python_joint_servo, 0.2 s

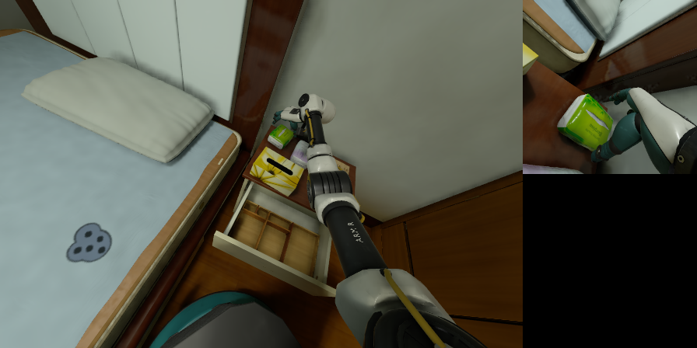R joints 77 38 49 44 -64 -60, 716 -585 260, 15 -31 -94, 90 43 0, 96, tips 15 -12 123, 24 106 124, 7 106 126, -10 40 66, -21 39 59. Torso joints 20. Base. Head -33 31. Camera 300 -54 766, 37 -47 -80, -48 -84 27
arm.servo_j([1.339, 0.668, 0.847, 0.763, -1.122, -1.040])
arm.gripper.move(0.096)
arm.move_thumb(0.015, -0.012, 0.123)
arm.move_index(0.024, 0.106, 0.124)
arm.move_middle(0.007, 0.106, 0.126)
arm.move_ring(-0.010, 0.040, 0.066)
arm.move_little(-0.021, 0.039, 0.059)
torso.move(0.020)
base.move(0.000, 0.000, 0.000)
head.move(-0.583, 0.546)

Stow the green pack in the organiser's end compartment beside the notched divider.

arm.servo_j([1.339, 0.665, 0.833, 0.764, -1.110, -1.049])
arm.move_ring(-0.010, 0.040, 0.065)
arm.move_little(-0.021, 0.039, 0.060)
